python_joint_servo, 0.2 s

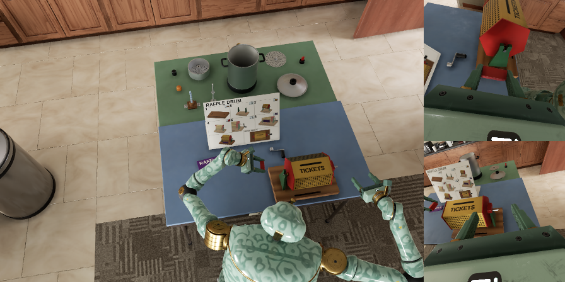R joints 122 98 -76 129 -95 57 -8, 506 -345 321, 80 42 -43, 47 -88 1, 72. L joints 68 42 -32 116 -113 88 -46, 532 101 197, 19 -80 -57, -97 -23 -1, 49. Torso joints 173. Base. Camera -216 127 1758, 47 14 -87, 22 -97 -4
right.servo_j([2.121, 1.717, -1.335, 2.248, -1.662, 0.988, -0.148])
right.gripper.move(0.072)
left.servo_j([1.179, 0.742, -0.565, 2.018, -1.975, 1.538, -0.810])
left.gripper.move(0.049)
torso.move(0.173)
base.move(0.000, 0.000, 0.000)

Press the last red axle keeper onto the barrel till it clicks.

right.servo_j([2.124, 1.718, -1.330, 2.248, -1.659, 0.992, -0.150])
left.servo_j([1.236, 0.607, -0.606, 2.077, -2.149, 1.525, -0.571])
left.gripper.move(0.039)
torso.move(0.171)
